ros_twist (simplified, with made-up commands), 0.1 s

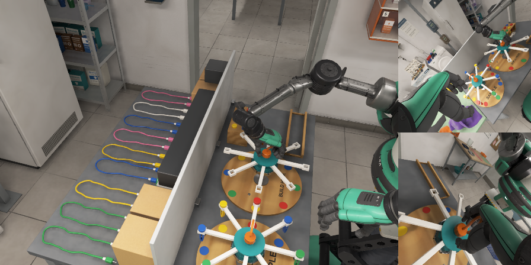R 455 -51 165, -3 0 -100, -87 -49 3, 41, tips 15 19 124, 21 75 126, 4 75 125, -13 75 122, -28 77 110. L 266 357 416, 0 0 -100, -94 35 0, 46, tips 15 -16 125, 21 -77 126, 4 -77 125, -12 -78 122, -28 -80 109. Base. Camera 451 790 1023, 22 -70 -68, -96 -29 -1

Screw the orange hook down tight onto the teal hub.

right_twist: {linear: {x: 0.000, y: 0.000, z: 0.000}, angular: {x: 0.00, y: 0.00, z: 0.00}}
right_gripper: {position: 0.041}
right_thumb: {thumb_x: 0.000, thumb_y: 0.000, thumb_z: 0.000}
right_index: {index_x: 0.000, index_y: 0.000, index_z: 0.000}
right_middle: {middle_x: 0.000, middle_y: 0.000, middle_z: 0.000}
right_ring: {ring_x: 0.000, ring_y: 0.000, ring_z: 0.000}
right_little: {little_x: 0.000, little_y: 0.000, little_z: 0.000}
left_twist: {linear: {x: 0.000, y: 0.000, z: 0.000}, angular: {x: 0.00, y: 0.00, z: 0.00}}
left_gripper: {position: 0.046}
left_thumb: {thumb_x: 0.000, thumb_y: 0.000, thumb_z: 0.000}
left_index: {index_x: 0.000, index_y: 0.000, index_z: 0.000}
left_middle: {middle_x: 0.000, middle_y: 0.000, middle_z: 0.000}
left_ring: {ring_x: 0.000, ring_y: 0.000, ring_z: 0.000}
left_little: {little_x: 0.000, little_y: 0.000, little_z: 0.000}
cmd_vel: {linear: {x: 0.000, y: 0.000}, angular: {z: 0.00}}
